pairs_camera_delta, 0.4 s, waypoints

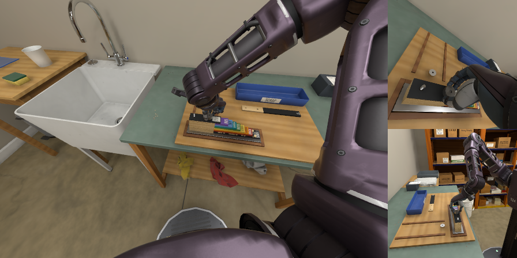R 57 -50 481, 0 62 78, 58 -64 51, 19, tips 13 24 104, 20 56 105, 5 56 104, -8 34 53, -18 33 48. Base. Camera 1305, 0 -62 -78

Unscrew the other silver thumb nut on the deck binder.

position x=+0 y=-1 z=+0 rotation rx=+0.1 ry=-32.9 rz=-40.9 grip=-15 thumb thumb_x=+0 thumb_y=+14 thumb_z=-4 index index_x=-1 index_y=-7 index_z=-2 middle middle_x=+0 middle_y=-5 middle_z=-2 ring ring_x=+0 ring_y=+0 ring_z=-3 little little_x=+0 little_y=+0 little_z=-3 | base forward=+0 left=+0 turn_left=+0.0
